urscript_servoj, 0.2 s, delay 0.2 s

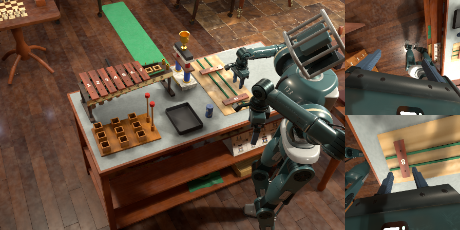R joints -35 60 25 131 -117 96 -7, 261 -396 152, 0 0 -100, 51 -86 0, 50. L joints 3 125 31 117 -43 98 -140, 292 297 508, 0 0 -100, 0 -100 0, 110. Torso joints 494. Base. Camera 556 1297 1577, 3 -70 -71, -100 -7 2
servoj([-0.6085, 1.0539, 0.4327, 2.2826, -2.0428, 1.6716, -0.1139]) # right
rq_move(139) # right
servoj([0.0506, 2.1886, 0.5401, 2.0441, -0.7477, 1.7186, -2.4436]) # left
rq_move(0) # left
set_torso([0.494])
set_base([0.000, 0.000, 0.0000])

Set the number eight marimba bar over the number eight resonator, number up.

servoj([-0.6093, 1.0066, 0.2429, 2.1506, -2.1929, 1.4893, -0.1743]) # right
set_base([0.000, 0.000, -0.0001])
